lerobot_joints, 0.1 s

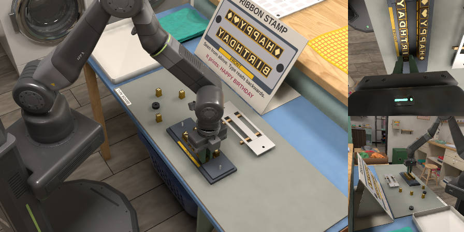R joints 61 48 88 0 44 52, 243 -473 54, 0 0 -100, 92 -40 0, 15. Torso joints 445. Base. Camera -471 -849 1072, 57 39 -72, 56 -83 -1
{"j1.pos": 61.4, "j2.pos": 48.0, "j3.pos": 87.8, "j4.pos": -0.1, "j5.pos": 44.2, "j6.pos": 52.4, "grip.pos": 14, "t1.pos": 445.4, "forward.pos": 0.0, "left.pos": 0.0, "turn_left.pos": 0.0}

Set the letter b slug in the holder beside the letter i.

{"j1.pos": 61.4, "j2.pos": 48.1, "j3.pos": 87.6, "j4.pos": -0.1, "j5.pos": 44.3, "j6.pos": 52.4, "grip.pos": 24, "t1.pos": 445.4, "forward.pos": 0.1, "left.pos": 0.2, "turn_left.pos": 0.0}
